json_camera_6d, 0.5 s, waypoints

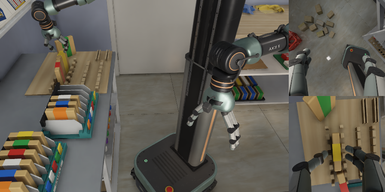R -458 -252 1207, 8 57 82, 100 -5 -6, 43, tips 0 -31 145, 12 29 146, -12 28 146. L 202 109 674, -4 89 46, -72 -34 60, 126, tips 0 75 145, 12 -74 147, -12 -74 147. Base. Camera 741, 0 -76 -65
{"right": {"position": [-0.458, -0.252, 1.207], "rotation": [-0.012, -0.819, 0.574, 0.997, -0.054, -0.056], "gripper": 0.043, "thumb": [0.000, -0.031, 0.145], "index": [0.012, 0.029, 0.146], "middle": [-0.012, 0.028, 0.146]}, "left": {"position": [0.202, 0.109, 0.674], "rotation": [-0.688, 0.313, -0.655, -0.725, -0.343, 0.598], "gripper": 0.126, "thumb": [0.000, 0.075, 0.145], "index": [0.012, -0.074, 0.147], "middle": [-0.012, -0.074, 0.147]}, "base": [0.000, 0.000, 0.000]}

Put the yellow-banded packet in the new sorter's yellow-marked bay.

{"right": {"position": [-0.457, -0.227, 1.225], "rotation": [0.000, -0.823, 0.568, 0.998, -0.040, -0.057], "gripper": 0.042, "thumb": [0.000, -0.030, 0.146], "index": [0.012, 0.029, 0.146], "middle": [-0.012, 0.028, 0.146]}, "left": {"position": [0.202, 0.109, 0.674], "rotation": [-0.688, 0.314, -0.655, -0.725, -0.343, 0.597], "gripper": 0.126, "thumb": [0.000, 0.075, 0.145], "index": [0.012, -0.074, 0.147], "middle": [-0.012, -0.074, 0.147]}, "base": [0.000, 0.000, 0.000]}
